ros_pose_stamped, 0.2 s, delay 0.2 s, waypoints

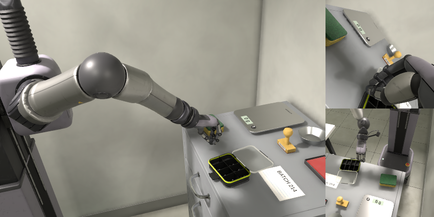R 550 -139 80, 17 2 -98, 98 12 18, 0, tips 13 32 104, 18 45 105, 3 46 105, -11 40 102. Camera 295 -881 644, 13 86 -49, 97 -20 -10
pose: {position: {x: 0.5497, y: -0.1392, z: 0.0803}, orientation: {x: 0.658, y: 0.747, z: 0.067, w: 0.058}}
gripper: {position: 0.0002}
thumb: {thumb_x: 0.0125, thumb_y: 0.0323, thumb_z: 0.1040}
index: {index_x: 0.0181, index_y: 0.0446, index_z: 0.1053}
middle: {middle_x: 0.0030, middle_y: 0.0457, middle_z: 0.1053}
ring: {ring_x: -0.0106, ring_y: 0.0403, ring_z: 0.1024}

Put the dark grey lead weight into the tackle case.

pose: {position: {x: 0.5515, y: -0.2148, z: 0.0703}, orientation: {x: 0.643, y: 0.761, z: 0.068, w: 0.056}}
gripper: {position: 0.0000}
thumb: {thumb_x: 0.0135, thumb_y: 0.0424, thumb_z: 0.1010}
index: {index_x: 0.0170, index_y: 0.0375, index_z: 0.1033}
middle: {middle_x: 0.0040, middle_y: 0.0416, middle_z: 0.1033}
ring: {ring_x: -0.0106, ring_y: 0.0402, ring_z: 0.1024}
